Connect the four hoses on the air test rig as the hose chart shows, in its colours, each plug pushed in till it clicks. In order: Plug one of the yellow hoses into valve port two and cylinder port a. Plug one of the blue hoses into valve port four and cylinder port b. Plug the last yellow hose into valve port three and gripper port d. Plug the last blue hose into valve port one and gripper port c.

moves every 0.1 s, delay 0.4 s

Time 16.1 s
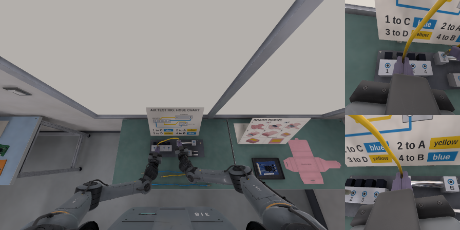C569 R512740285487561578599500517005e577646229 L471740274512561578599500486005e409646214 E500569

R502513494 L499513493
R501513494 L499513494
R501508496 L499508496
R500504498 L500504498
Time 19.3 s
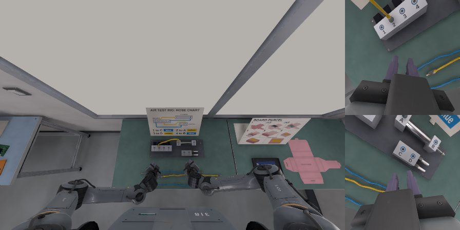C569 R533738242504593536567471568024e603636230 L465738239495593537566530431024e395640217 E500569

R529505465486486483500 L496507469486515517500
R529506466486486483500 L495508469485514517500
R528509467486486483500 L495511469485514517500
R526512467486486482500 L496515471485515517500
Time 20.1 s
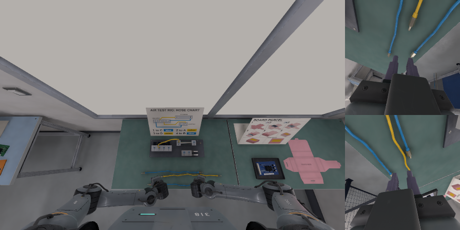C569 R558744212545589506515486598024e604639212 L461745211455589506513513402024e411647210 E500569

R504511494498498497500 L500509496498502503500
L501504499
R499501500
hold
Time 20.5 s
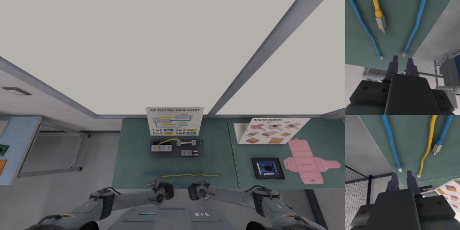C569 R564753203559581501499499600024e595644208 L460753205441580502497500400024e423650206 E500569

hold
R500508500 L500508500500501499500
R500515500499501501500 L499515500
R499514500 L499513499
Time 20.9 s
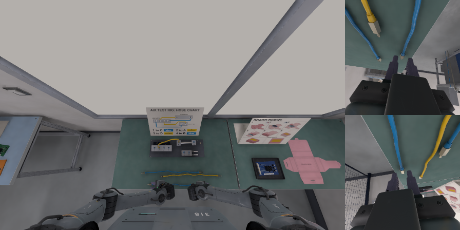C569 R564754203560580501499499600024e594644208 L460754205440580502497500400024e425651206 E500569

R500510500 L501509500
L500505500
hold
R500501500
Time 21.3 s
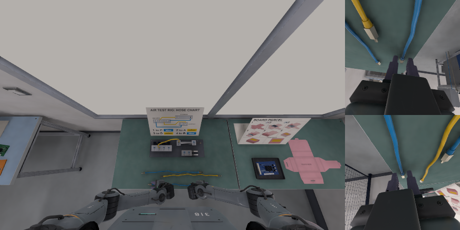C569 R564758203559581500500500600024e590646208 L460758205441581502496500400024e427651205 E500569

hold
R500501500500500500476 L500500500500500500476
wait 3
L500500499
hold
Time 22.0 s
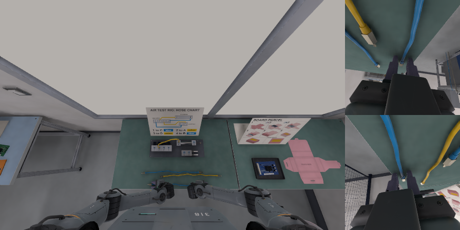C569 R564760203559581500500500600024e589646208 L460760205441581502496500400024e428651205 E500569

hold
hold
R500499500 L500499500
R500492502501501501500 L501492501501499499500
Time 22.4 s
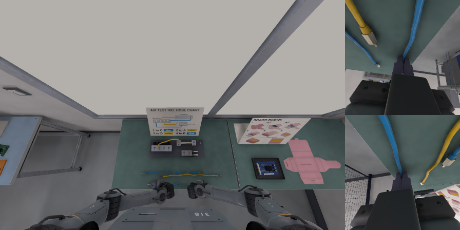C569 R564760203559581500500500600005e589646208 L460760205441581502496500400005e429651205 E500569

R499483505503503503500 L502484504503497497500
R498474509506506508500 L503475508507493492500
R498467512509509513500 L504468510511489487500
R497463515511512516500 L505464511513487485500
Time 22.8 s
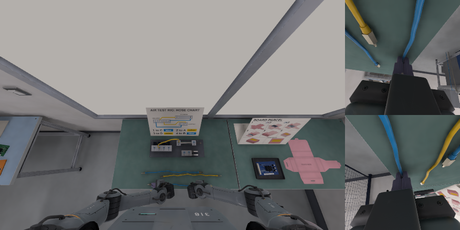C569 R564759203559581500500500600005e591646208 L460759205441581502497500400005e427651205 E500569

R496461519513513518500 L506463513514486484500
R495464524513513518500 L509465518514485483500
R494470531513513518500 L512468522515484483500
R492478536513513518500 L515474527515484483500
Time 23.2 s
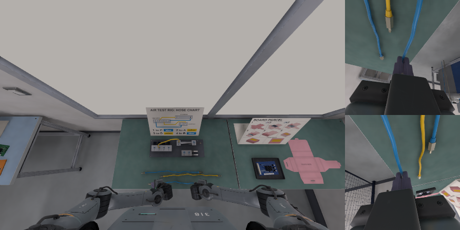C569 R563744208543590504515488598005e608636211 L462744209456590507513514402005e411647211 E500569

R492485540513513518500 L518482532514485483500
R491491542513513518500e510483514 L520488534514485483500
R491495543513513518500e507488508 L521493535515485483500
R492498544513512518500e505493503 L521497537515485483500
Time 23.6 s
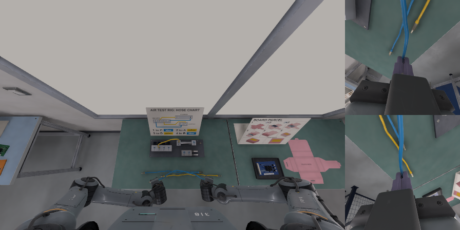C569 R560731221519597517539477589005e620623224 L467730219478595520541528413005e402641226 E500569

R491499544513512518500e503497500 L521500536515485483500
R491501544513513518500e499502499 L521501536515485483500e517506503
R491502543513513518500e495506500 L520501537515485483500e511511485
R490503542513513518500 L517503536515485483500e510512480
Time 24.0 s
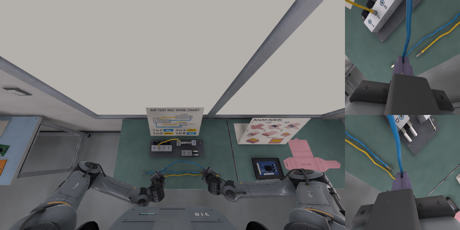C569 R556728238501595532560474576005e624618228 L475727232494593535564531430005e406639239 E500569

R489504543513513518500 L516505537515485483500
R488507543513513518500 L513507539515485483500
R488510540513512517500 L510510538514486483500
R488512535511511515500 L506513533512488486500
